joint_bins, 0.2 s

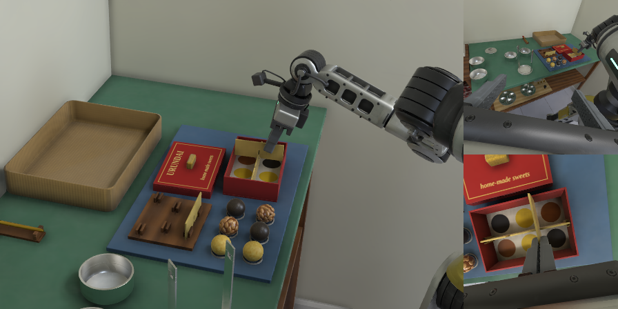R joints -49 15 90 102 -122 90 -17, -40 -634 78, 19 -24 -95, -78 -62 0, 2. L joints 38 53 -4 141 -63 72 -16, 271 91 385, 6 -91 -41, -100 -3 -8, 110. Torso joints 437. Base. Camera 941 270 878, -59 -61 -53, -74 67 5

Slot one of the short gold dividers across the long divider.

131 126 122 123 124 120 125 0 128 128 128 128 128 128 128 255 128 128 128 128
